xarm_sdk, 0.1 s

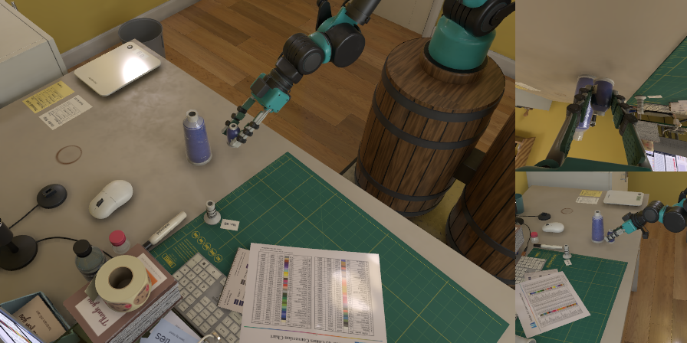R 443 698 67, 22 71 -66, -96 30 1, 35. Camera -102 1187 834, 43 -45 -78, -73 -69 0
arm.set_servo_cartesian([443.1, 698.0, 66.6, 179.5, 48.4, -107.6])
arm.set_gripper_position(256)

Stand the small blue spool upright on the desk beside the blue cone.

arm.set_servo_cartesian([482.9, 676.1, 57.8, 179.6, 48.2, -112.2])
arm.set_gripper_position(230)
